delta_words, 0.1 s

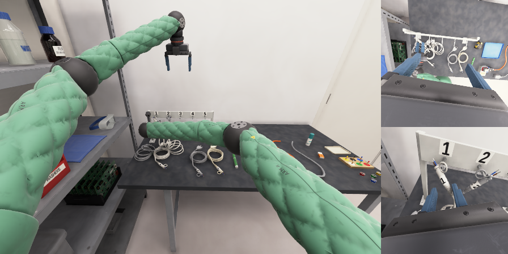R -229 450 888, 3 34 94, 92 -38 11, 36. L -64 85 871, 3 98 19, 99 0 -15, 110. Camera 620, 0 46 89, 100 0 0

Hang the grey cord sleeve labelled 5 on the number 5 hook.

R right 8 up 9 near 20 tipnear 1 cw 1 tipleft 2 L right 0
